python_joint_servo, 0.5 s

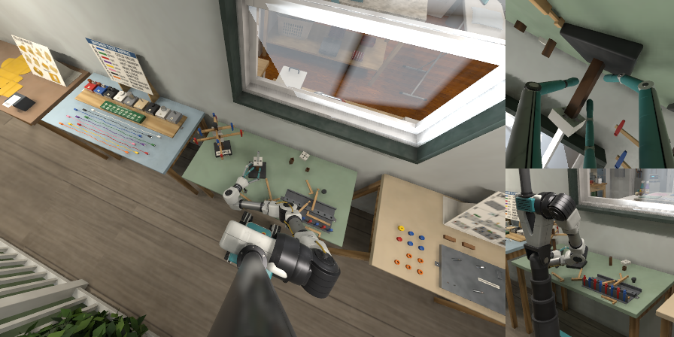R joints 35 -10 -112 70 -29 -105 27, 474 185 79, 94 -19 -27, 20 98 0, 56, tips 0 -32 199, 36 18 200, -28 16 200. Torso joints 422. Base. Camera 36 21 1179, 35 15 -92, 39 -92 0
arm.servo_j([0.605, -0.172, -1.960, 1.219, -0.503, -1.832, 0.474])
arm.gripper.move(0.056)
arm.move_thumb(0.000, -0.032, 0.199)
arm.move_index(0.036, 0.018, 0.200)
arm.move_middle(-0.028, 0.016, 0.200)
torso.move(0.422)
base.move(0.000, 0.000, 0.000)

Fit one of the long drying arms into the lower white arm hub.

arm.servo_j([0.530, 0.095, -1.811, 1.769, -0.458, -1.714, 0.173])
arm.gripper.move(0.046)
arm.move_thumb(0.000, -0.028, 0.200)
arm.move_index(0.027, 0.015, 0.200)
arm.move_middle(-0.025, 0.014, 0.200)
